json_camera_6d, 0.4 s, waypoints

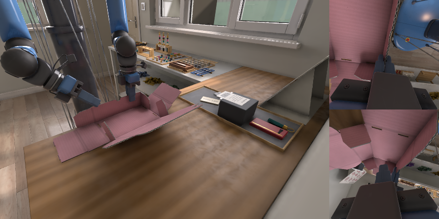R -245 -26 573, 64 44 63, -71 4 70, 0. L -152 -53 734, -3 84 55, -64 -44 63, 6. Base. Camera 1158, 0 -85 -53
{"right": {"position": [-0.245, -0.026, 0.573], "rotation": [-0.286, 0.895, -0.342, -0.712, 0.041, 0.701], "gripper": 0.000}, "left": {"position": [-0.152, -0.053, 0.734], "rotation": [-0.769, 0.334, -0.545, -0.639, -0.437, 0.634], "gripper": 0.006}, "base": [0.000, 0.000, 0.000]}

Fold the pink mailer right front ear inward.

{"right": {"position": [-0.293, -0.034, 0.600], "rotation": [0.002, 0.807, -0.591, -0.864, 0.298, 0.405], "gripper": 0.000}, "left": {"position": [-0.153, -0.051, 0.736], "rotation": [-0.772, 0.333, -0.542, -0.636, -0.437, 0.636], "gripper": 0.000}, "base": [0.000, 0.000, 0.000]}
